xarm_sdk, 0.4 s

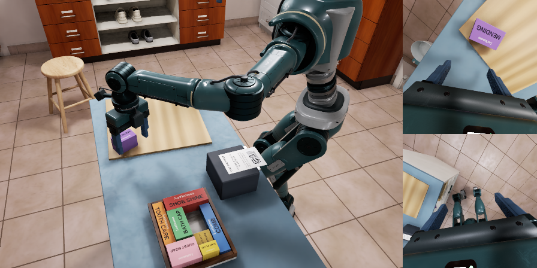R 404 -102 1165, 0 0 -100, 0 -100 0, 110. L 364 590 950, 0 0 -100, -19 -98 0, 84. Base. Camera -123 1100 1560, 35 -67 -65, -88 -47 1
right.set_servo_cartesian([404.0, -102.2, 1165.4, 180.0, -0.1, -0.1])
right.set_gripper_position(850)
left.set_servo_cartesian([363.9, 590.4, 950.2, 180.0, -0.1, -11.0])
left.set_gripper_position(649)
base.move(0.0, 0.0, 0.0)

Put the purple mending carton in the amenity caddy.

right.set_servo_cartesian([404.1, -102.2, 1165.3, 180.0, 0.0, -0.1])
left.set_servo_cartesian([428.3, 557.6, 941.8, 180.2, -0.3, -19.8])
